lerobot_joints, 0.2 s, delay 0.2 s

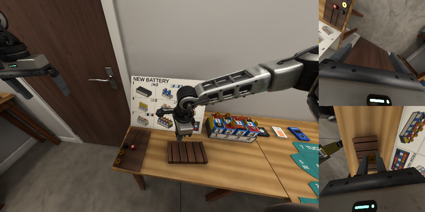R joints 99 40 -117 119 -94 68 -9, 364 -143 127, 1 1 -100, 100 -6 1, 22. L joints 105 53 -91 83 -82 102 -149, 490 320 321, 0 0 -100, 0 100 0, 110. Torso joints 460. Base. Camera 122 -15 539, 73 -13 -67, -17 -98 0
{"right_j1.pos": 99.5, "right_j2.pos": 40.1, "right_j3.pos": -117.0, "right_j4.pos": 119.0, "right_j5.pos": -94.1, "right_j6.pos": 67.9, "right_j7.pos": -8.8, "right_grip.pos": 20, "left_j1.pos": 105.5, "left_j2.pos": 52.8, "left_j3.pos": -91.0, "left_j4.pos": 82.8, "left_j5.pos": -82.0, "left_j6.pos": 102.4, "left_j7.pos": -149.1, "left_grip.pos": 100, "t1.pos": 459.5, "forward.pos": 0.0, "left.pos": 0.0, "turn_left.pos": 0.0}

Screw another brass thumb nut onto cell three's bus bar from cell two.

{"right_j1.pos": 104.4, "right_j2.pos": 61.8, "right_j3.pos": -120.1, "right_j4.pos": 120.4, "right_j5.pos": -92.8, "right_j6.pos": 71.9, "right_j7.pos": -59.9, "right_grip.pos": 12, "left_j1.pos": 105.5, "left_j2.pos": 52.7, "left_j3.pos": -91.0, "left_j4.pos": 82.8, "left_j5.pos": -82.0, "left_j6.pos": 102.4, "left_j7.pos": -149.1, "left_grip.pos": 100, "t1.pos": 459.5, "forward.pos": -0.3, "left.pos": 0.0, "turn_left.pos": 0.0}
